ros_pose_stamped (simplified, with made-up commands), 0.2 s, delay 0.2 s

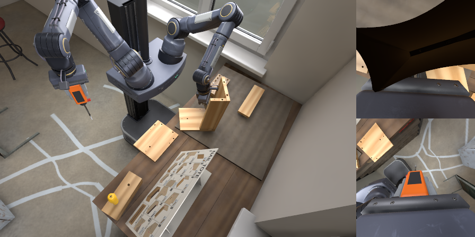R 101 -501 354, 0 0 -100, -50 -87 0, 42. L 447 6 61, 32 11 -94, 31 -95 0, 6. Base. Camera 653 -681 970, -26 47 -84, 79 60 9
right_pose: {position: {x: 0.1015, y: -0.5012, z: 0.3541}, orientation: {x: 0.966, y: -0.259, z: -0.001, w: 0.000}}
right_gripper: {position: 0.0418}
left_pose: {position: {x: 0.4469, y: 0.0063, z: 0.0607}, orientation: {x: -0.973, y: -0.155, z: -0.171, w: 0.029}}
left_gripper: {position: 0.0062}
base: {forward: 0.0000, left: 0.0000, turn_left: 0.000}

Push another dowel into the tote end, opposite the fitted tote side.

right_pose: {position: {x: 0.1016, y: -0.5014, z: 0.3550}, orientation: {x: 0.966, y: -0.259, z: -0.001, w: 0.000}}
right_gripper: {position: 0.0321}
left_pose: {position: {x: 0.4471, y: 0.0065, z: 0.0592}, orientation: {x: -0.973, y: -0.155, z: -0.171, w: 0.030}}
left_gripper: {position: 0.0000}
base: {forward: -0.0001, left: 0.0001, turn_left: 0.000}
